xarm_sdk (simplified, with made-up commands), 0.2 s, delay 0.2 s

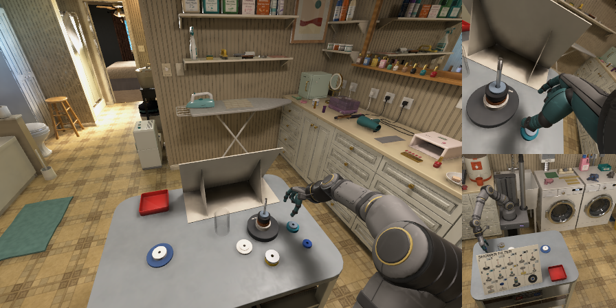R 524 -193 979, 3 33 -94, 100 -9 0, 40, tips 12 3 104, 13 76 105, 5 36 62. Base. Camera 27 138 1538, 84 -19 -51, -22 -98 0
arm.set_servo_cartesian([523.5, -192.7, 978.5, 179.9, -19.6, 84.6])
arm.set_gripper_position(423)
arm.move_thumb(12.4, 3.5, 104.3)
arm.move_index(13.0, 75.9, 105.3)
arm.move_middle(5.1, 36.5, 62.2)
base.move(0.0, 0.0, 0.0)

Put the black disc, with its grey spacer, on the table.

arm.set_servo_cartesian([536.2, -124.3, 1044.7, 180.3, -20.2, 88.8])
arm.set_gripper_position(420)
arm.move_thumb(12.3, 3.5, 104.3)
arm.move_index(13.1, 76.0, 105.3)
arm.move_middle(5.1, 36.5, 62.5)
